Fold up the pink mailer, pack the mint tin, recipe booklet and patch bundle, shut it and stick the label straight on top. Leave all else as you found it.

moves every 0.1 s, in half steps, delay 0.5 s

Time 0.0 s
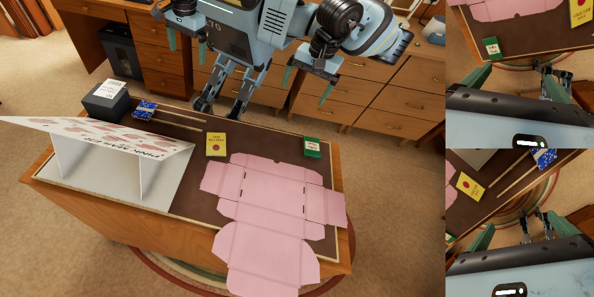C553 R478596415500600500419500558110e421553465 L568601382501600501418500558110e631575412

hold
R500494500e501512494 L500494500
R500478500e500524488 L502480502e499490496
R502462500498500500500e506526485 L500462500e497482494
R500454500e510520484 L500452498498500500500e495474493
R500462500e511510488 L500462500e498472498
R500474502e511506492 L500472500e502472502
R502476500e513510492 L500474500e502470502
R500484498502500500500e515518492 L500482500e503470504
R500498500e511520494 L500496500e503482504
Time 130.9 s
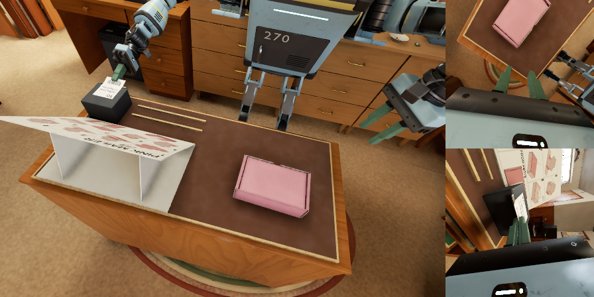C553 R406632422476524406494403476000e455588535 L591590335475597507483488598034e669543374

R506460513510500497500
R512448513
R519442507
R541448476
R565458443500502500500
R580464418
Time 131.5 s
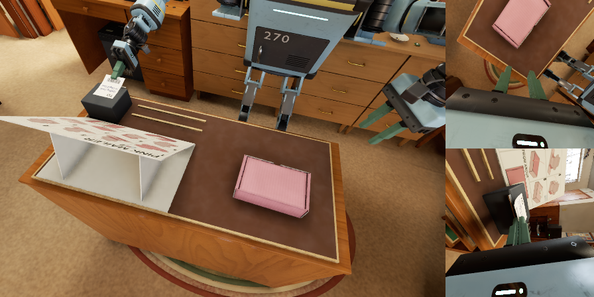C553 R406628423476532408492405469000e453579535 L591590335475597507483488598034e669543374

R587464411
R589462411
R589462411
R589464411
R588464409
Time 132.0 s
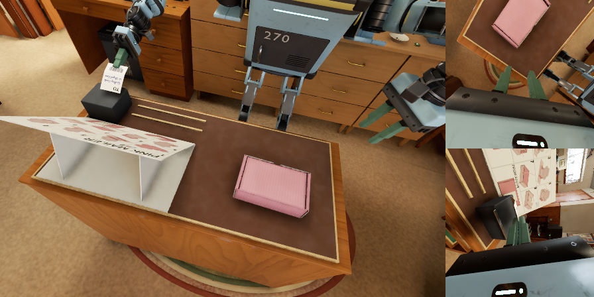C553 R417614417476534409491406467000e451569535 L591590335475597507483488598034e669543374

R588464409500502502500
R587464411
R589464411
R589464411e477458332
R588464409e498450327
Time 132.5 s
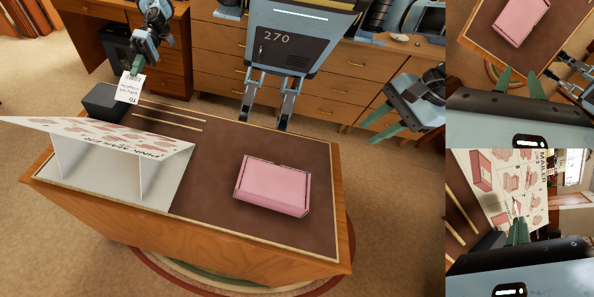C553 R438605395476534409491406467000e440572520 L591590335475597507483489598034e669543374

R588464409500502500500
R589466411
R591464411
R591468413e561462368
R595474416500500500500e574464375
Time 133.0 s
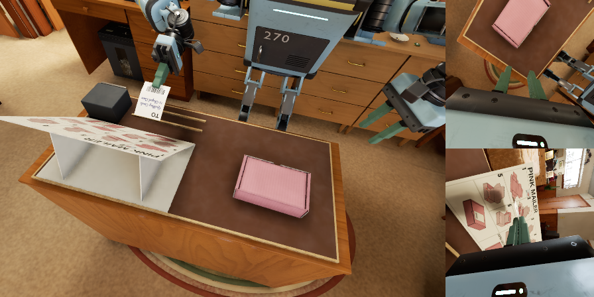C553 R462596371475534409491406467000e427565480 L591590335475597507483489598034e669543374

R602502433e581484384
R609536455e582508394
R608562477500500500500e582530406
R604576492e585544416
R599584499e585552428
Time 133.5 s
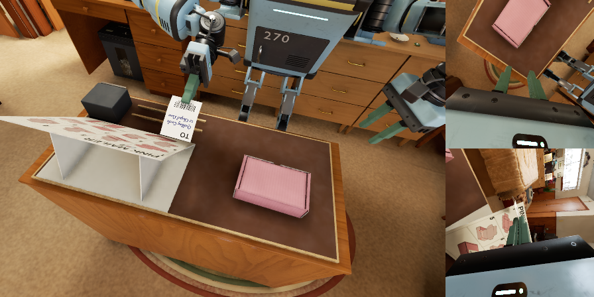C553 R488585345474534410490406467000e441552433 L591590335475597507483489598034e669542374

R599584499e592556435
R597586501500502500500e591564445
R595580499e595562455
R585570500e582554468
R565556501e564544481
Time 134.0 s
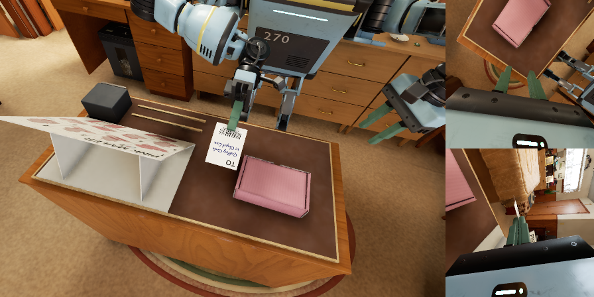C553 R514596336473535410490406467000e459557412 L591590335475597507483488598034e669543374

R536530501e535524491
R512510500e512506496
hold
hold
hold
